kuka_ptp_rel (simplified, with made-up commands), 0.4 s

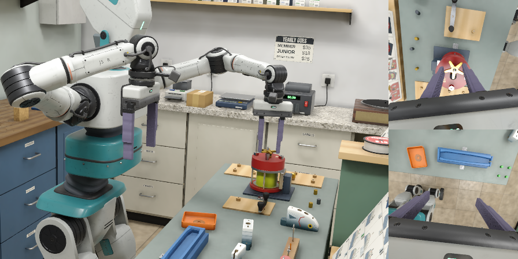R joints -23 109 54 118 121 -106 45, 320 -340 271, 0 0 -100, 0 -100 0, 128. L joints 112 32 -111 74 -69 87 145, 554 217 165, 0 0 -100, -96 -29 0, 50. Torso joints 369. Base. Camera 877 -1585 654, -31 92 -23, 94 33 5

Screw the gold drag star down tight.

L: PTP_REL {A1 -1.48, A2 0.23, A3 2.58, A4 -0.07, A5 -1.67, A6 1.28, A7 -22.82}
L: GRIP(43.7)
